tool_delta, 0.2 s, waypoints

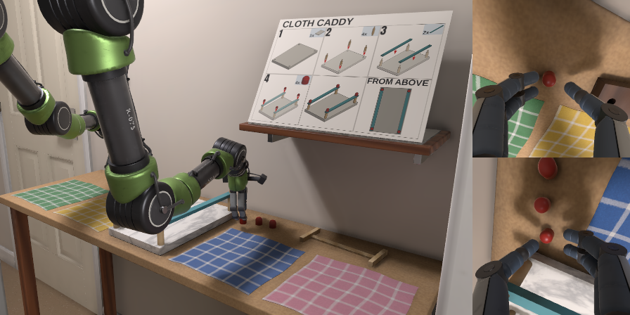R 20 457 1153, 11 98 18, -19 20 -96, 33, tips 0 -26 145, 12 25 146, -12 24 147. L -442 459 1505, 0 100 0, 94 0 -34, 34, tips 0 27 145, 12 -25 147, -12 -25 147. Base. Camera 501, 0 24 97, 100 -1 0

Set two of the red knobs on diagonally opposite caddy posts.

R499488510494500500499t500500500i500499500m500500500 L500500510500500500499t500500500i500500500m500500500 B500500500
